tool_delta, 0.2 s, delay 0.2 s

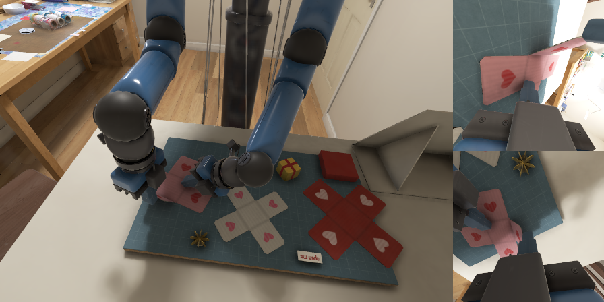R -143 445 265, -1 100 -1, -41 -2 -91, 0. L -72 504 353, -68 66 30, -61 -75 27, 0. Base. Camera 537, 5 73 68, 100 -6 0

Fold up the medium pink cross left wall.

R500451511502500500501 L500496502501500500501 B500500500
